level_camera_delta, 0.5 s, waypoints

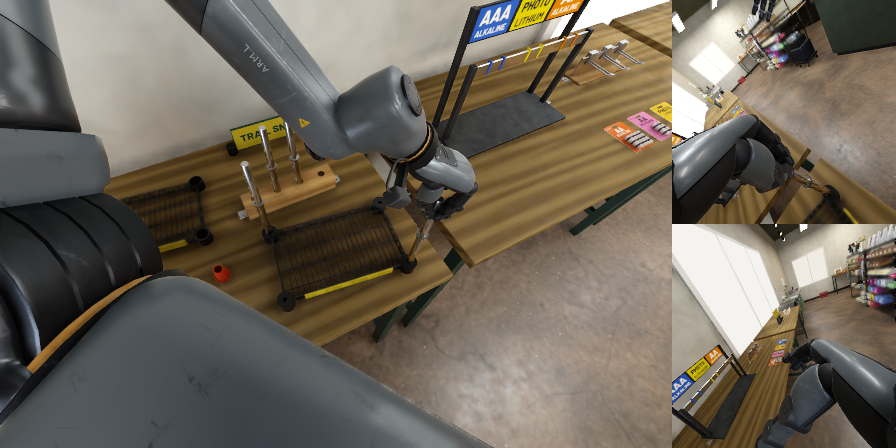R 501 232 135, -26 53 81, 95 0 30, 96, tips 17 -13 122, 29 106 123, 6 107 125, -18 107 121. L 159 404 275, 2 100 2, -99 2 -11, 0, tips 18 -41 122, 24 -51 123, 6 -64 124, -13 -40 59. Base. Camera 643, 0 85 53, 100 0 0

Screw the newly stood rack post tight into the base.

R502500499500500500500 L496502506502620503500t501479490i499509496m500514494r500499499 B500500500
